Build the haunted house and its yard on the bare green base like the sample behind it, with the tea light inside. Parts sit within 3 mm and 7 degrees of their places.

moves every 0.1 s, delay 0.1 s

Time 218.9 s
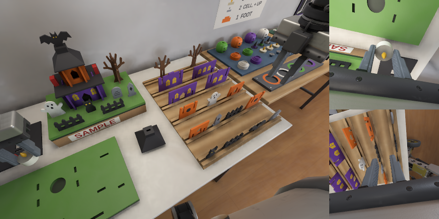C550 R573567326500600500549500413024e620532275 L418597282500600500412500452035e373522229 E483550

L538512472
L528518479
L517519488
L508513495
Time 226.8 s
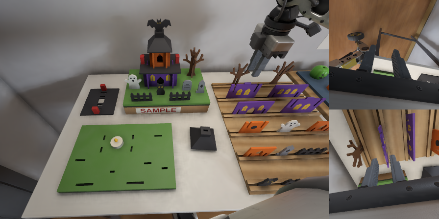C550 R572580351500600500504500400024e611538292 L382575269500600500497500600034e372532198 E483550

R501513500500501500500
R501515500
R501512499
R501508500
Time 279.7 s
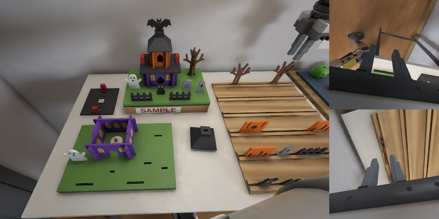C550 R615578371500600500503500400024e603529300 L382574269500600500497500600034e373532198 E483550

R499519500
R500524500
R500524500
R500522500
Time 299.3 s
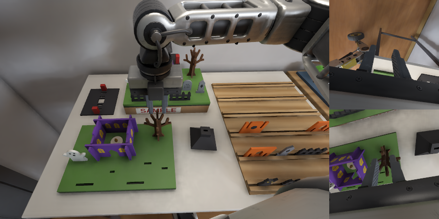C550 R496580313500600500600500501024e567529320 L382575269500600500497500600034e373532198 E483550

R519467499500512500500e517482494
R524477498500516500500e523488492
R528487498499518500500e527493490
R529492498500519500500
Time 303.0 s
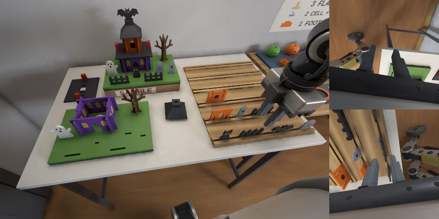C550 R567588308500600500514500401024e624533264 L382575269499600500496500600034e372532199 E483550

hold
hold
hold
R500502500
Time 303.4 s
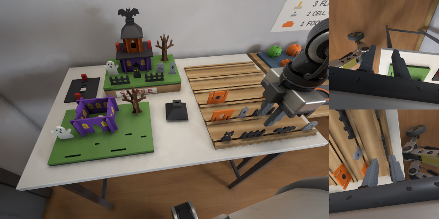C550 R567588308500600500514500401024e624533264 L382575269500600500497500600034e372532198 E483550

R500509499
R500517498
R500520498
R500518499
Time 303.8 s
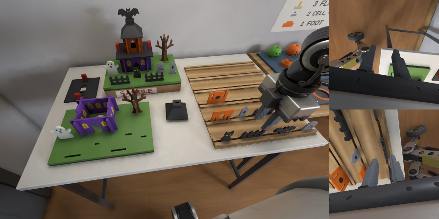C550 R568594308500600500514500401024e624533264 L382575269500600500497500600034e372532198 E483550

R500510499
hold
R500500500
hold
hold
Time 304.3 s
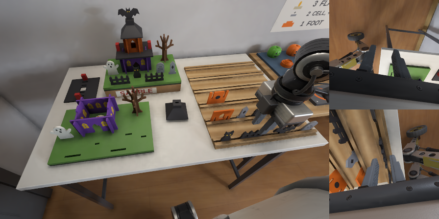C550 R568597307500600500514500401024e624533264 L382575269500600500497500600034e372532198 E483550

hold
R500500501
hold
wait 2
R500509500
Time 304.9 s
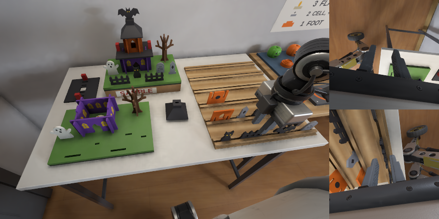C550 R568597308500600500514500401024e624533264 L382575269500600500497500600034e372532198 E483550

R500519500
R500522500
R500520500
R500512499
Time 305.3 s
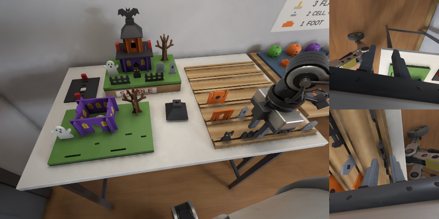C550 R567605308500600500514500401024e624533266 L382575269500600500497500600034e372532198 E483550

R500504500
hold
R500500500500500501476
hold
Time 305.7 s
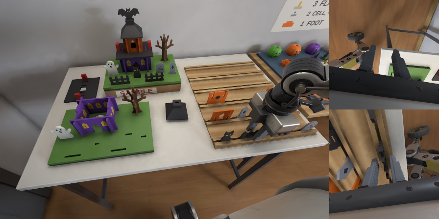C550 R567606308500600500514500401022e624533266 L382575269500600500497500600034e372532198 E483550

R500500500500500500500
hold
hold
hold
R500489500
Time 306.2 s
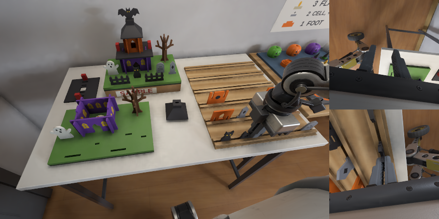C550 R567606308500600500514500401004e624533266 L382575269500600500497500600034e372532198 E483550

R498478500
R493469499
R486464498
R474465497
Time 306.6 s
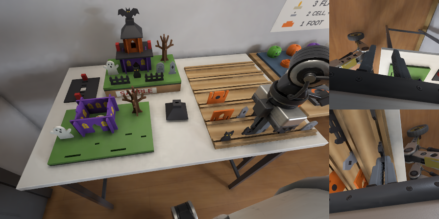C550 R565596307500600500514500401004e624533266 L382575269500600500497500600034e372532198 E483550

R464471496
R455478495
R449484494e471497555 Le500500500
R446491493e464495557
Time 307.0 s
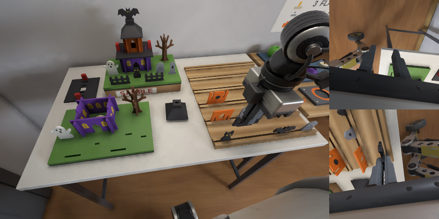C550 R549584306500600500514500401004e615532286 L382575269499600500497500600034e372532198 E483550

R445495494e455496556
R444498493e448498552
R444501493e446496545
R444503493
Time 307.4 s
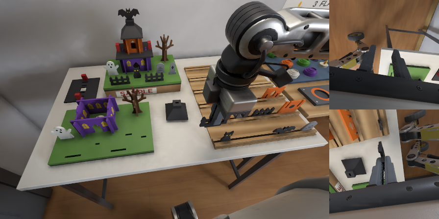C550 R525583303500600500514500401004e594531308 L382575269499600500497500600034e372532198 E483550

R444504494
R444505494
R445507493
R445508493
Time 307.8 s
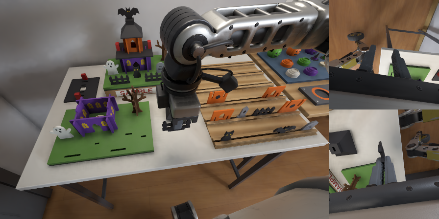C550 R501584300500600500514500401004e567531320 L382574269499600500497500600034e372532198 E483550

R445508493
R445507493
R445507494
R445507494
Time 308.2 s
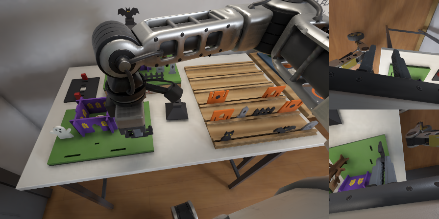C550 R480587297500600500514500401004e548532321 L382574269499600500497500600034e372532198 E483550

R444508494
R444508494
R445509494
R447512495
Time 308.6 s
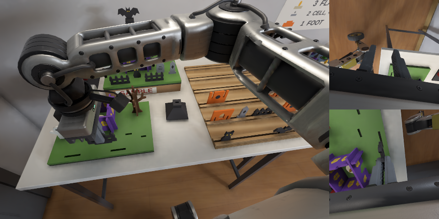C550 R453591294500600500514500401004e519535314 L382574269499600500497500600034e372532198 E483550

R450516495
R462521496
R476523498
R489515501
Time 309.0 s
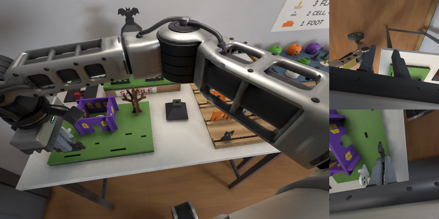C550 R434598292500600500514500401004e504539304 L382574269500600500497500600034e373532198 E483550

hold
R500501501
hold
hold
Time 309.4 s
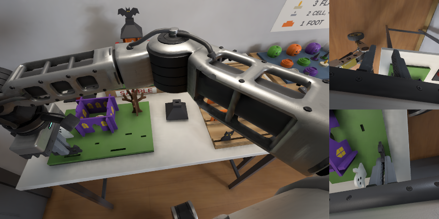C550 R432601292500600500514500401004e504540303 L382574269500600500497500600034e372532198 E483550

R500502500
R501504500
R501505500
R500505501
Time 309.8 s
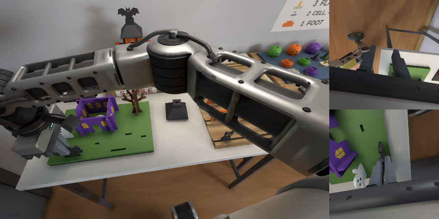C550 R433602292500600500514500401004e504540303 L382574269500600500497500600034e372532198 E483550

R500506501
R500506500
R500506500
R500506500
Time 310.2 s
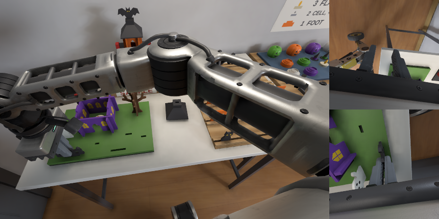C550 R433604292500600500514500401004e504542303 L382574269500600500497500600034e372532198 E483550

hold
hold
R500501500500500500519
hold
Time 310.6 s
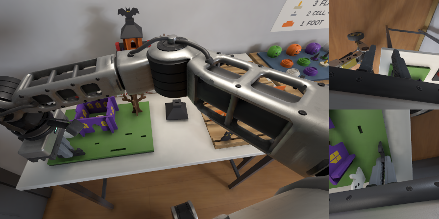C550 R433605292500600500514500401004e504542303 L382574269500600500497500600034e372532198 E483550

hold
hold
hold
hold
R502487500
